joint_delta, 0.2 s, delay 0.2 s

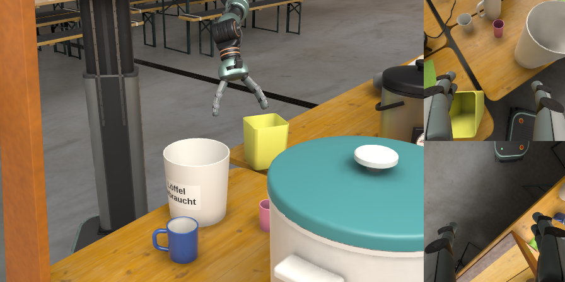R joints 57 0 58 0 -115 -90, 657 -237 430, 0 0 -100, 0 100 0, 126, tips 0 -75 146, 12 74 147, -12 74 147. L joints -22 48 110 25 -56 121, 441 449 231, 50 14 -85, 17 -98 -6, 126, tips 0 75 145, 12 -74 147, -12 -74 147. Torso joints 929. Camera 1894 291 771, -91 5 -40, 6 100 -1

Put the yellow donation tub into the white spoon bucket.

R501500499499501500500 L337629473429700688500
